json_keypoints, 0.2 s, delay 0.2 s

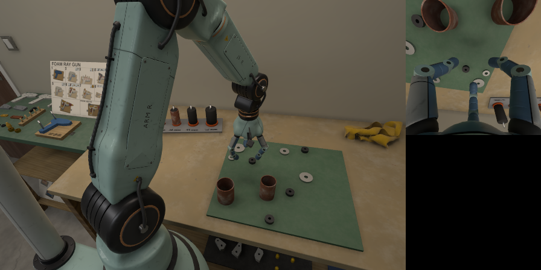R 371 -177 126, 1 1 -100, 30 95 1, 63, tips 0 -39 147, 34 20 147, -34 20 146. Base. Camera -204 -253 664, 73 29 -62, 30 -95 -9
{"arm": {"points": [369.6, -177.5, 246.3, 358.1, -216.5, 126.0, 383.0, -137.3, 126.7], "thumb": [0.0, -39.3, 146.9], "index": [34.4, 20.2, 146.6], "middle": [-34.0, 19.7, 146.4]}, "base": [0.0, 0.0, 0.000]}

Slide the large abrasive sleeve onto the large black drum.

{"arm": {"points": [309.0, -244.6, 240.0, 296.7, -284.6, 120.1, 321.9, -205.1, 120.0], "index": [35.0, 20.0, 146.7], "middle": [-34.6, 20.3, 147.2]}, "base": [-0.1, -0.2, 0.000]}
